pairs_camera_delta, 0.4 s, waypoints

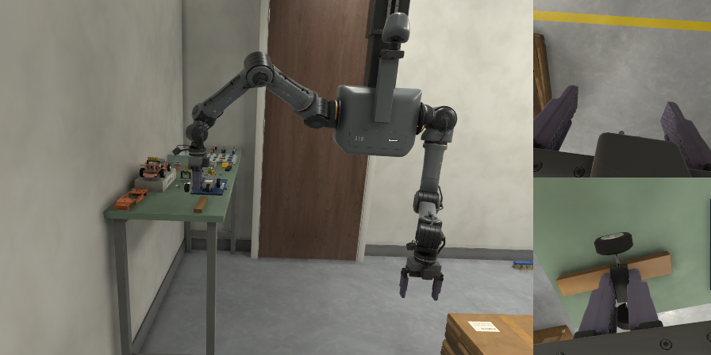R -277 31 1426, -4 97 24, 4 -24 97, 17. L 504 387 1179, -5 97 25, -100 -6 6, 94. Base. Camera 1325, 5 -97 -25

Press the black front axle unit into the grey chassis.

R: position x=+6 y=-60 z=+143 rotation rx=+0.3 ry=-1.9 rz=-0.3 grip=-17 | L: position x=+0 y=+0 z=+1 | base forward=+0 left=+0 turn_left=+0.0
